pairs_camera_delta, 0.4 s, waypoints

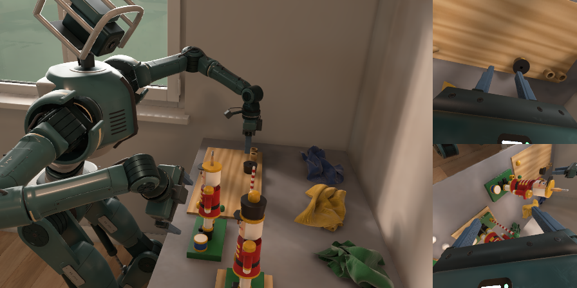R -82 146 933, 29 43 85, 21 -90 38, 110. L 119 13 1501, -5 91 41, 12 -40 91, 46. Base. Camera 1501, 5 -91 -41

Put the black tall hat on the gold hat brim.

R: position x=+0 y=+0 z=+0 | L: position x=+18 y=+43 z=+82 rotation rx=-0.2 ry=+4.9 rz=+2.1 grip=+27 | base forward=+0 left=+0 turn_left=+0.0
